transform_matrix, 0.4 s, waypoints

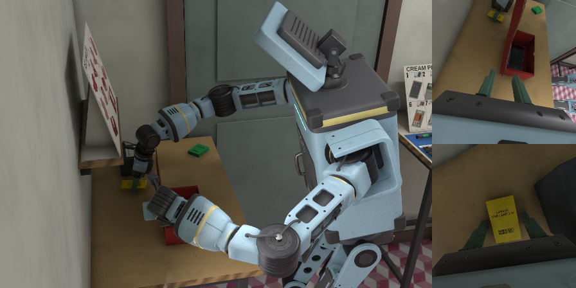R 669 -238 19, 30 -2 -95, -3 -100 1, 73. L 537 166 184, 6 -71 -70, -99 -13 4, 36. Base. Camera 452 1344 1089, -5 -87 -50, -100 5 0
right matrix: 0.954 -0.025 0.299 0.669 -0.022 -1.000 -0.015 -0.238 0.300 0.008 -0.954 0.019; gripper: 0.073
left matrix: 0.119 -0.991 0.062 0.537 -0.689 -0.128 -0.714 0.166 0.715 0.042 -0.698 0.184; gripper: 0.036
base: 0.000 0.000 0.000

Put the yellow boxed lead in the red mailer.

right matrix: 0.954 -0.026 0.299 0.669 -0.022 -1.000 -0.015 -0.238 0.299 0.008 -0.954 0.019; gripper: 0.067
left matrix: 0.120 -0.991 0.062 0.537 -0.689 -0.128 -0.714 0.166 0.715 0.043 -0.698 0.184
